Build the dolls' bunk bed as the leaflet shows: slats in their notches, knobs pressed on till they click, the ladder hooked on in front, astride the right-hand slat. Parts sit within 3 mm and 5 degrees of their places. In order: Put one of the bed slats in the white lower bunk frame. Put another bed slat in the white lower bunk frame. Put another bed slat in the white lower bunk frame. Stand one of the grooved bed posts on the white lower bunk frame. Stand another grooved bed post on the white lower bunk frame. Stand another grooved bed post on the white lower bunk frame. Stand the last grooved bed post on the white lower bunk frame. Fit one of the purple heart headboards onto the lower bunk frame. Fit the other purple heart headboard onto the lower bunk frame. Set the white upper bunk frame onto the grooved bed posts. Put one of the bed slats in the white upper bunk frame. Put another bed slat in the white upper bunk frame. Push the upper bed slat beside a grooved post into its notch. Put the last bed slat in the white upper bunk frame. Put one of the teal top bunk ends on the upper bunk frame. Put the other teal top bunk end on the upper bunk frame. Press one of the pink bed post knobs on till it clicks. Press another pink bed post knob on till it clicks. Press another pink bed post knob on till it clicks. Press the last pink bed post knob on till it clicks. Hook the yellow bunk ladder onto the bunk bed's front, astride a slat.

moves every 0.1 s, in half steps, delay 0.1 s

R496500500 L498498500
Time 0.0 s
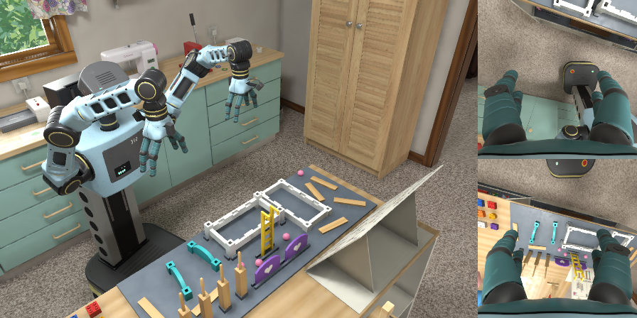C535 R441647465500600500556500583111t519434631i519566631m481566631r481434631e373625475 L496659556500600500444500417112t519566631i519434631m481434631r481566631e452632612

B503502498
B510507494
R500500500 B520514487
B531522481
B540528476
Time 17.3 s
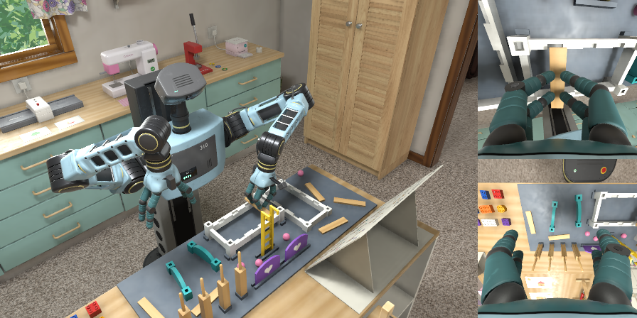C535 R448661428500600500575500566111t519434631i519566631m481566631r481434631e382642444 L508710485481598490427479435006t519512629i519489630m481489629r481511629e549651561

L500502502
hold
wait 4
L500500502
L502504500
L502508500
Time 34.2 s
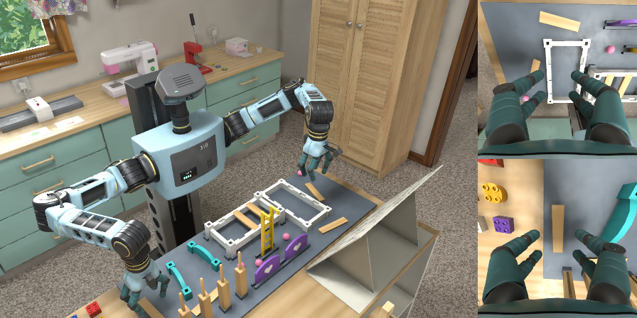C535 R431713398499600500569501572050t519467631i519533631m481533631r481467631e366668438 L557686497499600499425499434039t519528631i519473631m481473631r481527631e549650571

hold
hold
hold
hold
hold
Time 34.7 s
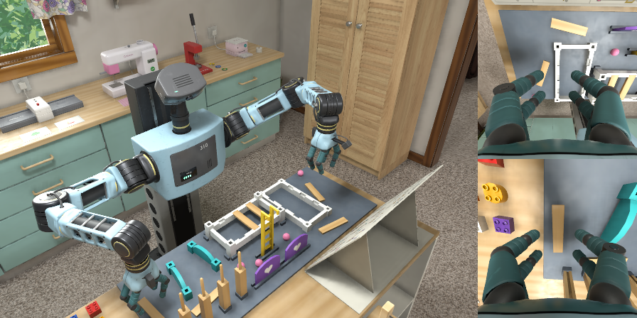C535 R431713398499600500569501572050t519467631i519533631m481533631r481467631e366668438 L562682499500600500425500434039t519528631i519473631m481473631r481527631e549649571

hold
hold
R500498504
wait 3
R500516502500500498500t500505500i500495500m500495500r500505500
R502534500500502498500
R502554500t500505500i500495500m500495500r500505500
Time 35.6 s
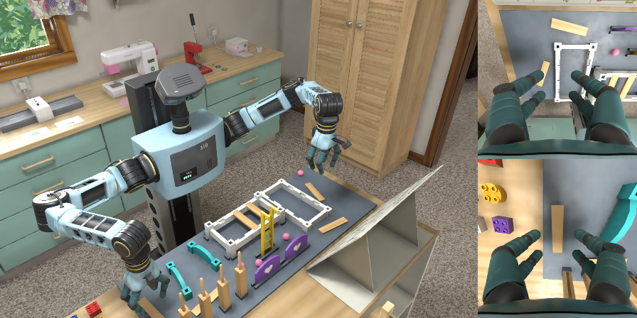C535 R431714398500600500569500572046t519469631i519531631m481531631r481469631e366669438 L562682499500600500425500434039t519528631i519473631m481473631r481527631e549649571

R502562502t500505500i500495500m500495500r500506500
R500558502t500505500i500495500m500495500r500506500e496528496
R500546502t500505500i500495500m500495500r500506500
R500530502t500505500i500495500m500494500r500506500
R500514502t500505500i500495500m500495500r500506500
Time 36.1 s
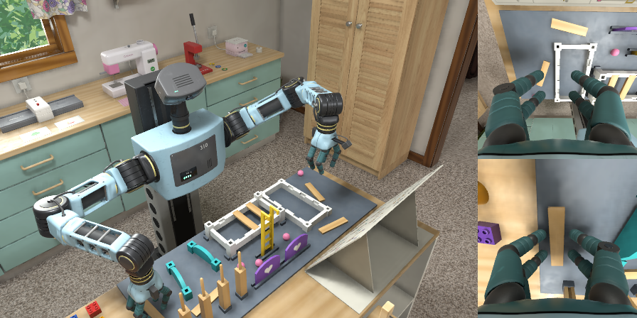C535 R431725398500600500570500572031t519477631i519524631m481524631r481477631e366673437 L562682498500600500425500434039t519528631i519473631m481473631r481527631e549649571

Rt500505500i500495500m500495500r500506500
Rt500505500i500495500m500495500r500506500
Rt500505500i500495500m500495500r500506500
Rt500501499i500498499m500498499r500503499
Rt500507497i500489496m500488496r500512495
Rt500513494i500479491m500479491r500521490
Rt500516493i500474488m500473487r500526487
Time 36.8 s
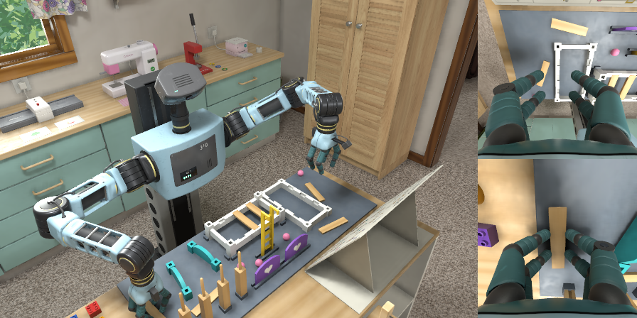C535 R431726398500600500570500572019t519483631i519519631m481519631r481483632e365674437 L562682499500600500425500434039t519528631i519473631m481473631r481527631e549649571

Rt500512495i500478490m500477489r500522489
Rt500508497i500485493m500485493r500516492
Rt500509497i500483493m500483493r500518492
Rt500510496i500482492m500482492r500519491
Rt500511496i500481491m500481491r500520490
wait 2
R498494500
R498478502
R500450504498496500500
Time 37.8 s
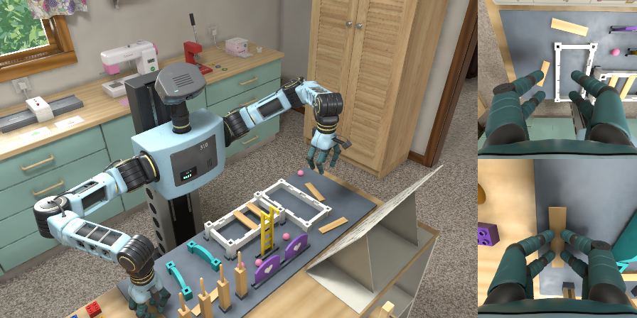C535 R431725398500600500570500572007t519489629i519512629m481512629r481489629e366673437 L562682499500600500425500434039t519528631i519473631m481473631r481527631e549649571

R506422510498490500500
R517402524498470500500
R531398543496448502500
R548414563494420502500
R560436580492400502500
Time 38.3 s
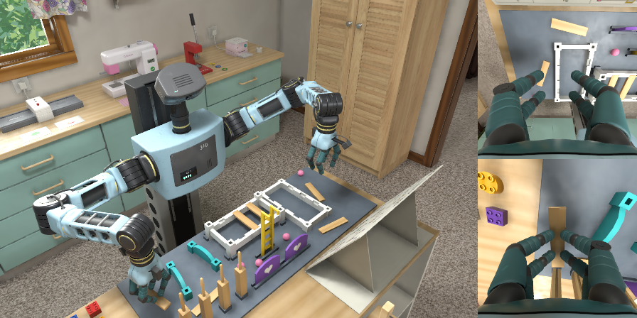C535 R434709402500600498556501583007t519489629i519512629m481512629r481489630e367670437 L562682498500600500425500434039t519528631i519473631m481473631r481527631e549649571

R568462590492386502500e528468495
R569480594492380500500e528470495
R571492594492378498500e528474495
R569498594492378498500e530478493
R571500594494378496500e532482491
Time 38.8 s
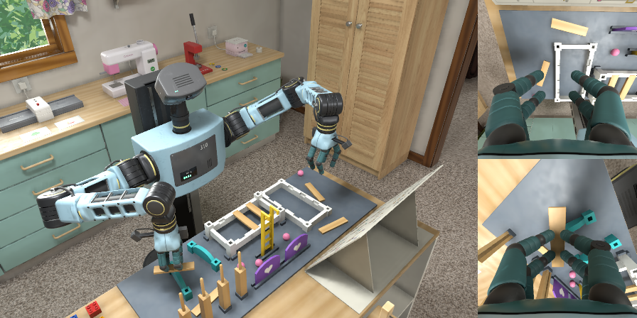C535 R448703419503600493482508598006t519489629i519512629m481512629r481489629e372664436 L562682499500600500425500434039t519528631i519473631m481473631r481527631e549649571

R571502594494376494500e536482491
R571502594496376492500e538484491
R569500594498376490500e542484491
R569500594500378490500
R569500594500378490500
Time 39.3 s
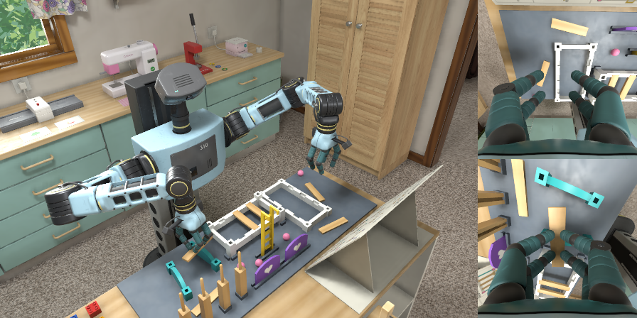C535 R462703437512599495416513552006t519489629i519512629m481512629r481489629e379660434 L562682499500600500425500434039t519528631i519473631m481473631r481527631e549649571

R571502592502378490500
R571502592504378490500
R572500590506378490500e580496490
R570502588506382490500e584498492
R560514576506400490500e578504494
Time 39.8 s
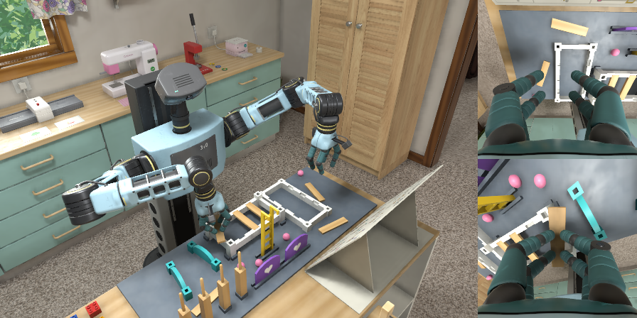C535 R477703455516598509405518473006t519489629i519512629m481512629r481489629e392658432 L562682499500600500425500434039t519528631i519473631m481473631r481527631e549649571

R546528559506422492500
R529542539504450494500 L498498502
R513548520
R504538508502490498500
hold
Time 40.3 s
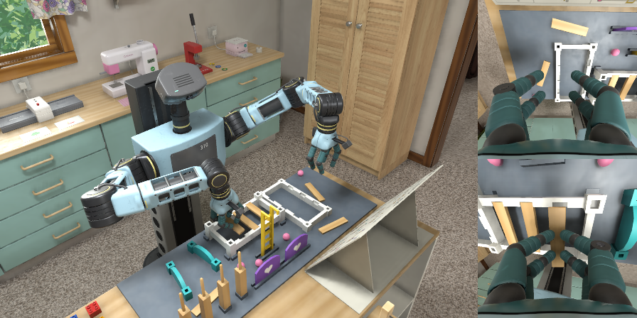C535 R484709465514597518426522436006t519489629i519511629m481512629r481490629e404660431 L562682499500600500425500434039t519528631i519473631m481473631r481527631e549649571

hold
R500502502
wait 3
R498500500
R498504500502502498500
R500506498
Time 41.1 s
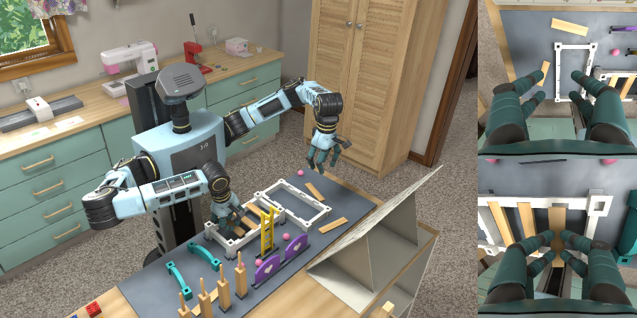C535 R484711465514597518427522436006t519489629i519511629m481512629r481490629e405661430 L562682499500600500425500434039t519528631i519473631m481473631r481527631e549649571

R500510498504502498500
R500510498
R500508496
R502504496498502498500
R502504498494502494500
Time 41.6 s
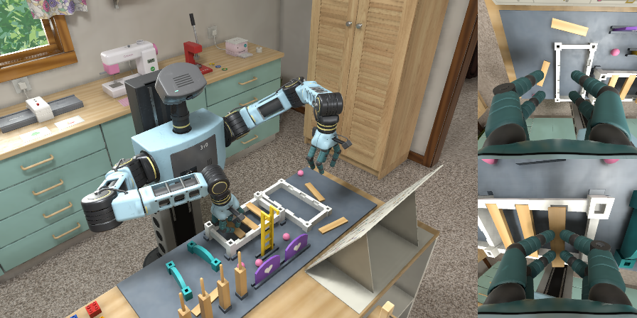C535 R485713464515597520426524437006t519489629i519511629m481511629r481490629e404663430 L562682499500600500425500434039t519528631i519473631m481473631r481527631e549649571

R500504502490502492500
R496504502
R494504500494502498500
R496504500490502506500
R500504504484500516500
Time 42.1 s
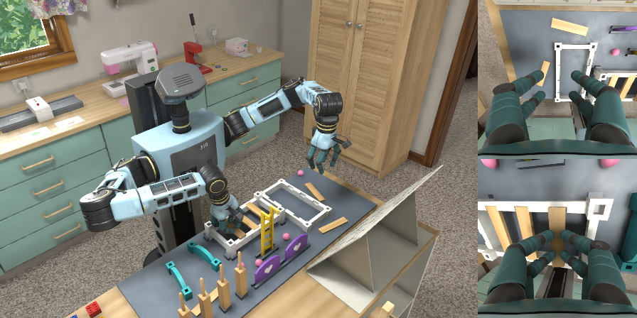C535 R485714464518597516426524437006t519489629i519511629m481512629r481490629e403662430 L562682499500600500425500434039t519528631i519473631m481473631r481527631e549649571

R504506506477500523500
R506506508475500525500
R504506506481500521500
R502504504488500514500
R500504502
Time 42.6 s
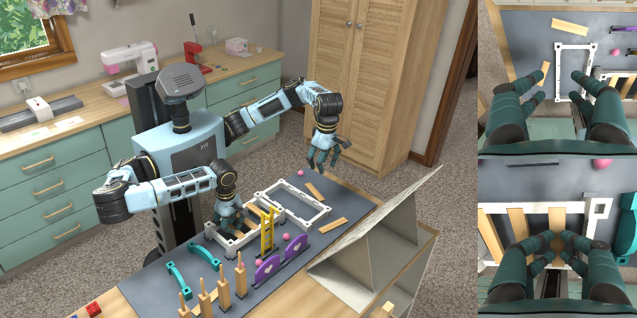C535 R485715465505600503424506435006t519489629i519511629m481512629r481490630e412658432 L562682499500600500425500434039t519528631i519473631m481473631r481527631e549649571

R500502502
hold
hold
hold
R498500502t500509496i500484492m500484492r500517492 L512500512500498500500
R498498502t500497500i500498498m500498498r500502498 L523500523
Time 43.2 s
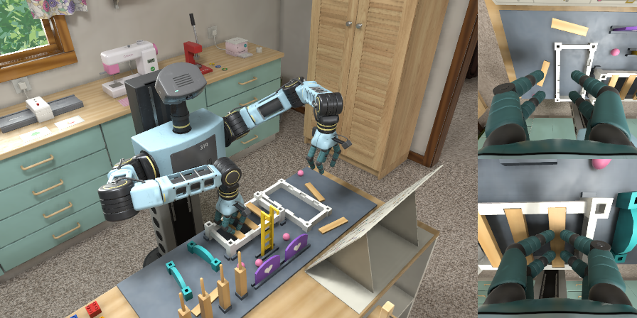C535 R485715465502600501424502435007t519489630i519512629m481512630r481489630e415657433 L562682499500600500425500434039t519528631i519473631m481473631r481527631e549649571

Rt500484501i500514501m500514501r500485501 L537500535500494500500
R500496502t500480502i500521502m500520502r500479502e500492504 L543498541500494500500
R498480502t500484501i500520502m500519502r500480502 L533498533
R498458500500502500500i500511501 L519498521
R500416490500510500500r500495500
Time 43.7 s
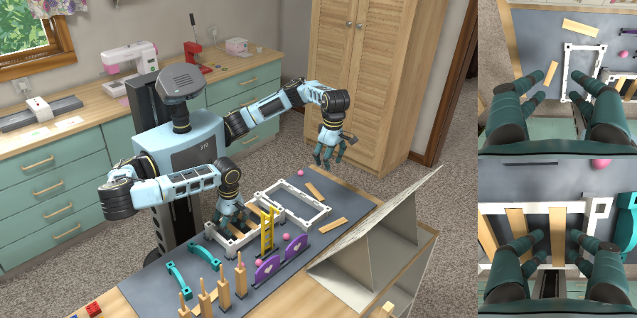C535 R486715465502600501424502435041t519471631i519528631m481527631r481472631e415656434 L568682504500600500427500432039t519528631i519473631m481473631r481527631e550651575

R505376474500522500500
R509348446500546502500
R514336418500572502500
R519352394500594502500e511450534
R523382381500608502500e521458535
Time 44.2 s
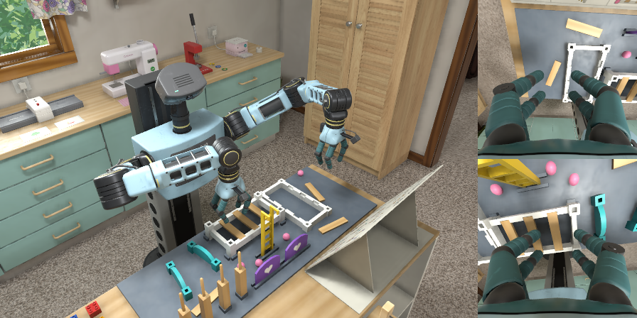C535 R487692458502600501412502452047t519468631i519532631m481532631r481468631e413649437 L569682506500600500427500432039t519528631i519473631m481473631r481527631e550651576

R524426373498614500500
R526460367498616502500
R526484365498618502500
R524496367498616502500
R521512381496606500500
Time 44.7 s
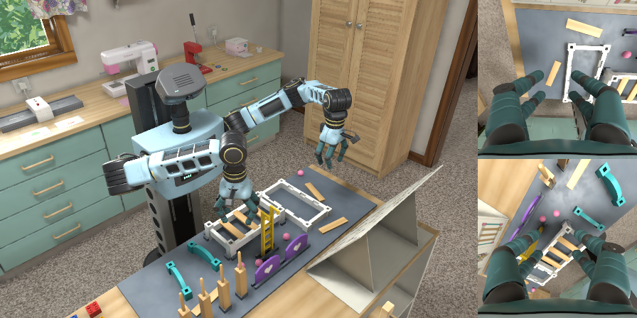C535 R492676433500600501403500525047t519468631i519532631m481532631r481468631e419644442 L569682505500600500427500432039t519528631i519473631m481473631r481527631e550651576

R517530398496590500500
R512566428496562500500 L498498502
R505596456496538500500
R503602478
R498584492
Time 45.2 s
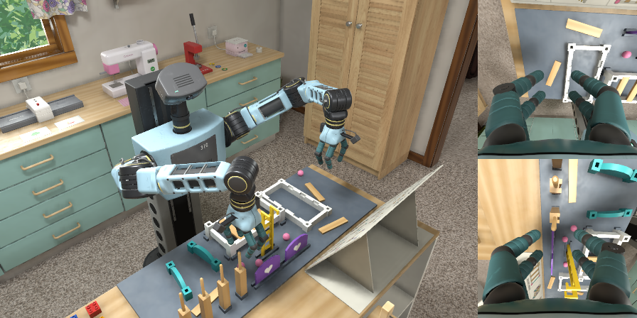C535 R496684415500600501431499573047t519468631i519532631m481532631r481468631e427649442 L569682506500600500427500432039t519528631i519473631m481473631r481527631e550651576

R498552498
hold
hold
hold
hold
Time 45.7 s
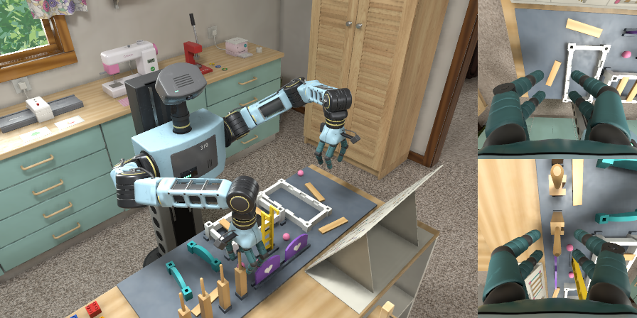C535 R496695414500600499434501575047t519468631i519532631m481532631r481468631e424653439 L569682506500600500427500432039t519528631i519473631m481473631r481527631e550651576

hold
hold
hold
hold
R496500500 L496498500
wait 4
R496508500502502500500t500505500i500495500m500495500r500505500
R494516500
R494526500t500505500i500495500m500495500r500505500e492504498
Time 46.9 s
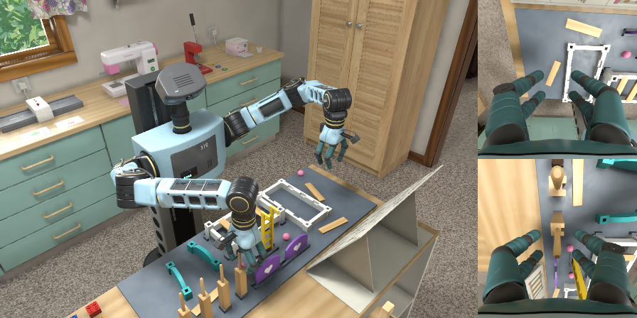C535 R496696413500600500434500575046t519469631i519531631m481532631r481468631e424653438 L569682505500600500427500432039t519528631i519473631m481473631r481527631e550651576

R496530500500502498500t500505500i500495500m500495500r500506500
R498528500t500505500i500495500m500495500r500506500
R498522502t500505500i500494500m500495500r500506500
R498514502t500505500i500495500m500495500r500506500
Rt500505500i500495500m500495500r500506500
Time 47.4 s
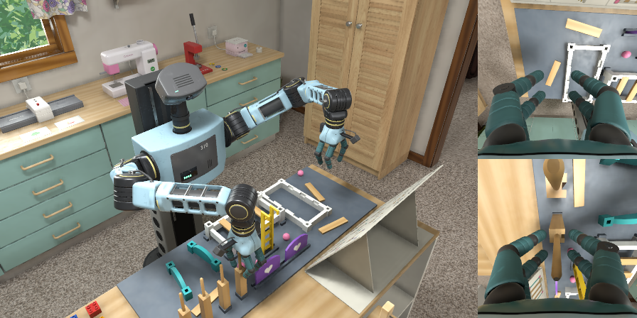C535 R496701413501600500435500576029t519477631i519523631m481524631r481477631e423654437 L569682505500600500427500432039t519528631i519473631m481473631r481527631e550651576

Rt500505500i500494500m500495500r500506500
Rt500505500i500495500m500495500r500506500
Rt500505500i500494500m500495500r500506500
Rt500499500i500499500m500495500r500506500
Rm500495500r500506500
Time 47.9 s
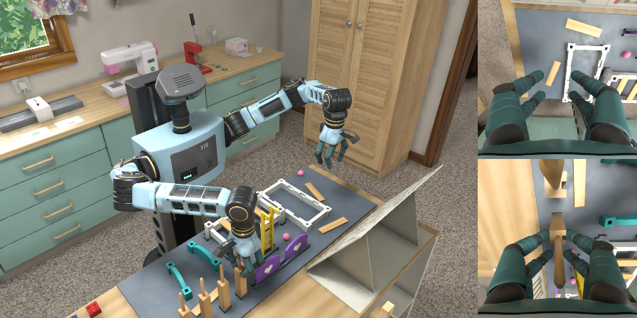C535 R496702413501600500435500576018t519484631i519518632m481517631r481486631e423654437 L569682505500600500427500432039t519528631i519473631m481473631r481527631e550651576

Rm500495500r500506500
Rm500495500r500506500
Ri500500499m500495500r500505500
Rm500495500
Rm500495500
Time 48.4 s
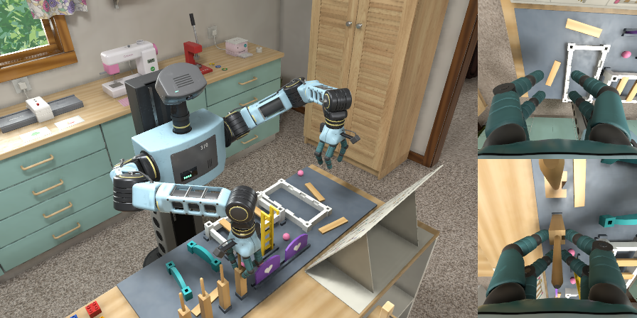C535 R496702413501600500435500576020t519481631i519518632m481510631r481494631e423654437 L569682505500600500427500432039t519528631i519473631m481473631r481527631e550651576

Rt500505498i500492497m500494497r500507496
Rt500513495i500480492m500483490r500519489
Rt500520491i500470485m500473482r500529481
Rt500520491i500469484m500471481r500530480e504514494
Rr500529480e504524490
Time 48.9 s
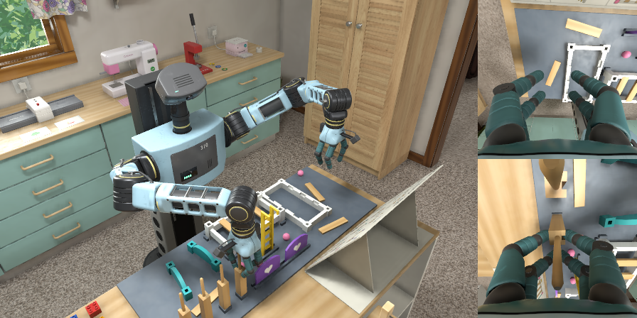C535 R496702413501600500435500576015t519484630i519515630m481506630r481496631e423654437 L569682505500600500427500432039t519528631i519473631m481473631r481527631e550651576

R498494500
R496486500
R498470502
R498450502
R498434514
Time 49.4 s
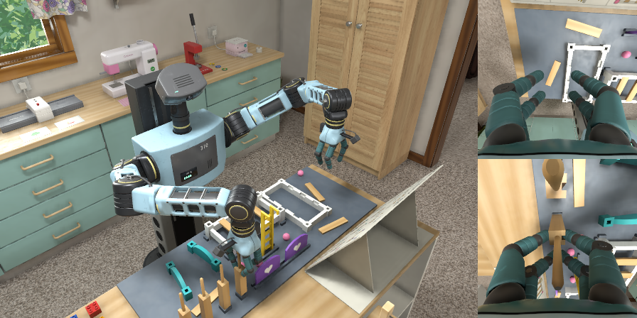C535 R496700413501600500435500576015t519484630i519515630m481506630r481497631e423656436 L569682505500600500427500432039t519528631i519473631m481473631r481527631e550651575

R497422532
R500418570
R505416612
R516416648
R525416667
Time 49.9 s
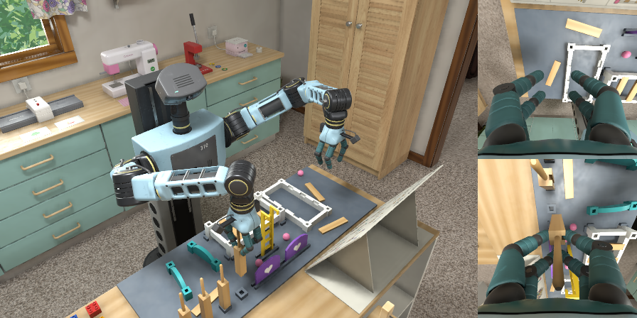C535 R496686422501600500435501576015t519484630i519515630m481506630r481497631e423650440 L569682505500600500427500432039t519528631i519473631m481473631r481527631e550651575

R539424673
R553436672
R567462666
R582494660
R596524653
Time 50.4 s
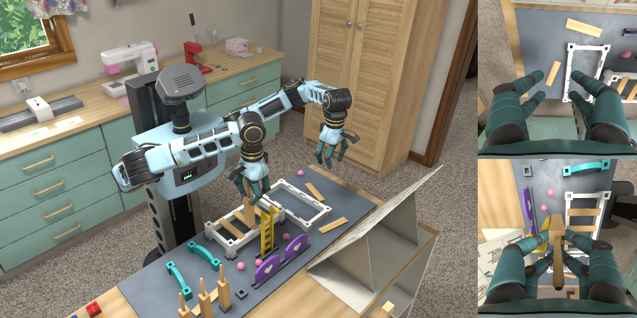C535 R505672454501600499435501576015t519484630i519515630m481506630r481497631e432642451 L569682505500600500427500432039t519528631i519473631m481473631r481527631e550651575

R608546645
R605560625
R591564601
R564558566
R537544537
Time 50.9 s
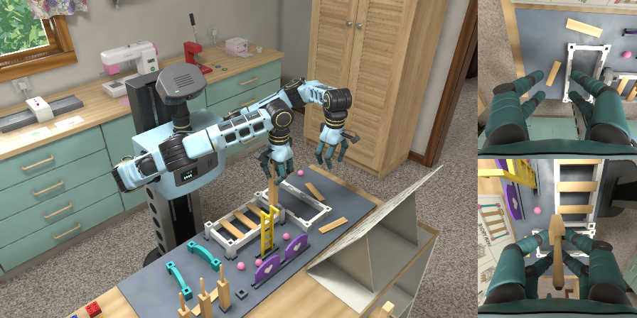C535 R525679481500600500435500576015t519484630i519515630m481506630r481497631e452646469 L570682506500600500427500432039t519528631i519473631m481473631r481527631e550651575

R516528516
hold
R500506502
hold
hold
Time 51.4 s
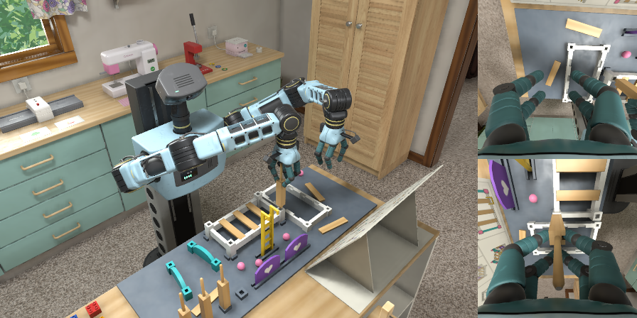C535 R530685486500600500435500576015t519484630i519515630m481506630r481497631e456649473 L569682505500600500427500432039t519528631i519473631m481473631r481527631e550651575

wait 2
R496500500
R496504498502502502500
R498508498502504502500
R498512498502504502500
R498514500
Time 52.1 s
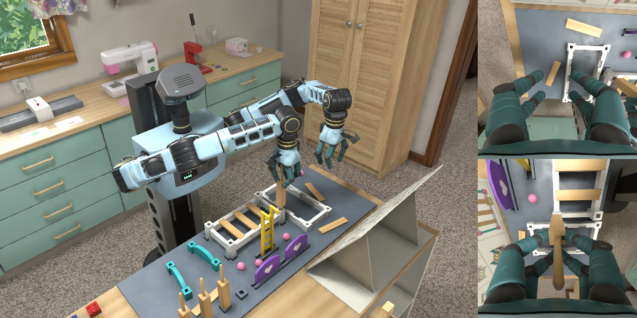C535 R530686485500600501436499577015t519484630i519515630m481506630r481497631e456650473 L569682505500600500427500432039t519528631i519473631m481473631r481527631e550651575

R496514500
R496512500
R496512500
R496512500
R496512500
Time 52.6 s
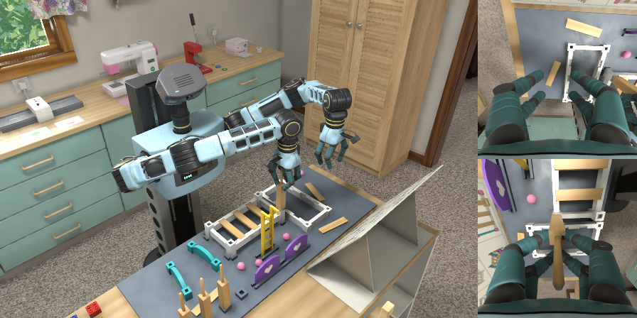C535 R530689485499600501436499577015t519484630i519515630m481506630r481497631e456651472 L569682505500600500427500432039t519528631i519473631m481473631r481527631e550651575

R496512500
hold
hold
hold
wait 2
Re506510496
